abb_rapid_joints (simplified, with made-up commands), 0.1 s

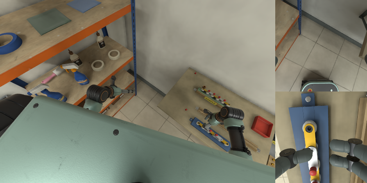R joints -6 29 93 28 -85 26, 388 -408 932, 2 -2 -100, 91 -42 2, 22, tips 0 -20 130, 12 19 131, -12 19 131. L joints -28 4 138 12 -72 96, 393 204 1095, 60 -17 -78, -2 -98 20, 126, tips 0 75 145, 12 -74 147, -12 -74 147. Torso joints 945. Base. Camera 113 17 1687, 44 13 -89, 29 -96 0
T_ROB_R: MoveAbsJ [-6.2,29.3,92.8,27.8,-85.3,26.2], v10, fine, tool0;
T_ROB_R: g_MoveTo 22.1;
T_ROB_R: Set_thumb [0.0,-20.2,129.6];
T_ROB_R: Set_index [11.5,19.1,131.0];
T_ROB_R: Set_middle [-11.5,18.8,130.6];
T_ROB_L: MoveAbsJ [-28.2,3.7,138.3,11.9,-72.3,96.0], v10, fine, tool0;
T_ROB_L: g_MoveTo 126.1;
T_ROB_L: Set_thumb [0.0,75.1,145.4];
T_ROB_L: Set_index [11.5,-74.1,146.5];
T_ROB_L: Set_middle [-11.5,-74.1,146.5];
Set_torso [945.0];
Set_base [0.0,0.0,0.0];

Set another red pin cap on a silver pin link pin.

T_ROB_R: MoveAbsJ [-0.2,20.4,88.9,19.5,-88.1,24.4], v400, fine, tool0;
T_ROB_R: g_MoveTo 22.3;
T_ROB_R: Set_thumb [0.0,-20.5,129.7];
T_ROB_R: Set_index [11.5,18.4,130.8];
T_ROB_R: Set_middle [-11.5,18.1,130.5];
T_ROB_L: MoveAbsJ [-28.2,3.8,138.3,12.0,-72.3,96.0], v10, fine, tool0;
Set_base [0.1,0.1,0.0];
